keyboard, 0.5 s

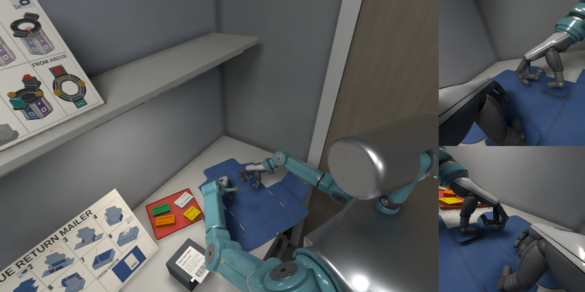R 82 871 805, -32 90 -29, -78 -9 62, 27, tips 16 18 106, 16 76 108, 6 44 74. L 7 871 762, 41 90 14, 13 9 -99, 27, tips 16 -18 106, 16 -76 107, 6 -43 74. Base. Camera 881, -4 61 79, 100 6 0

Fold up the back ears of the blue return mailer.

R> d17 r60 i7 q10 l4 L> a9 r60 s14 e10 j8
